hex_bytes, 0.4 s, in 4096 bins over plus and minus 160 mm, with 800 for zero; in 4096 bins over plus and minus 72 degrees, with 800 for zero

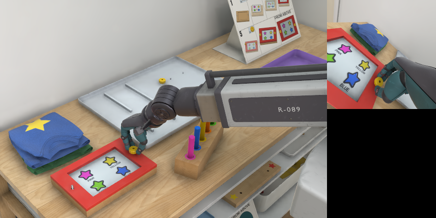R -62 789 953, 1 100 -1, -72 2 69, 20, tips 14 30 121, 24 66 123, 6 64 122, -8 28 64, -17 31 57. Base. Camera 842, 2 56 83, 100 -3 0

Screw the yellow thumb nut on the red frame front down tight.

7FD7DF80E7F9809CFBF2C8008008007FE7F17FE800800800800800800800800800800800800
